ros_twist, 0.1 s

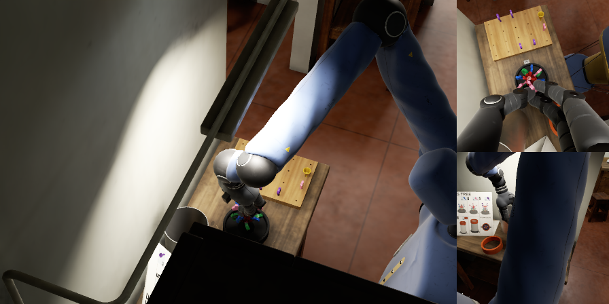R 561 70 162, -1 -32 -95, -98 20 -6, 0, tips 0 -7 174, 15 9 178, -15 2 175. Camera 110 1013 1655, 30 -56 -78, -87 -49 2

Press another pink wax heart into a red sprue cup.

twist: {linear: {x: -0.045, y: 0.073, z: -0.109}, angular: {x: -0.16, y: 0.01, z: 0.05}}
gripper: {position: 0.000}
thumb: {thumb_x: 0.000, thumb_y: 0.000, thumb_z: 0.000}
index: {index_x: 0.000, index_y: -0.003, index_z: -0.011}
middle: {middle_x: 0.000, middle_y: 0.000, middle_z: 0.000}
